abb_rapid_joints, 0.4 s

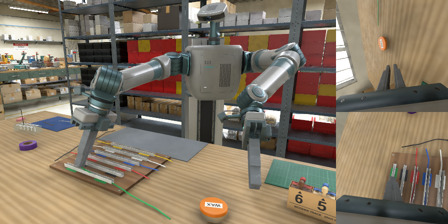R joints 73 51 -59 69 -130 104 -44, 698 -607 34, 3 -38 -92, -79 56 -26, 0. L joints 97 -7 -121 54 -113 35 -23, 890 -154 42, 71 -26 -65, -61 23 -76, 13. Torso joints 616. Camera 1369 -421 350, -96 11 -25, 12 99 -1
T_ROB_R: MoveAbsJ [73.0,50.6,-59.3,68.7,-129.8,104.2,-44.1], vmax, fine, tool0;
T_ROB_R: g_MoveTo 0.0;
T_ROB_L: MoveAbsJ [96.8,-7.1,-121.1,54.0,-113.3,34.9,-23.3], vmax, fine, tool0;
T_ROB_L: g_MoveTo 13.0;
Set_torso [616.1];

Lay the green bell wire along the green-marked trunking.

T_ROB_R: MoveAbsJ [68.6,62.0,-56.1,73.6,-123.5,98.7,-49.1], vmax, fine, tool0;
T_ROB_R: g_MoveTo 0.6;
T_ROB_L: MoveAbsJ [96.7,-7.1,-121.1,54.0,-113.2,34.9,-23.3], vmax, fine, tool0;
